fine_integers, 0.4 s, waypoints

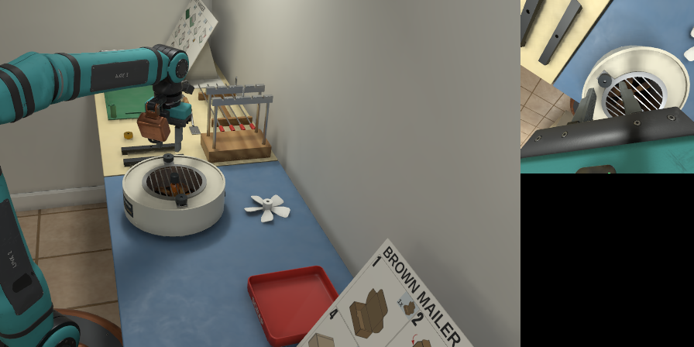R 290 411 144, 0 0 -100, 96 -26 0, 42. Camera 504 -803 837, 2 85 -53, 100 2 8
28988,41085,14417,24958,19030,-24,4204

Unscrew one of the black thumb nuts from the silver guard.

28608,41616,13792,24996,19062,62,4204
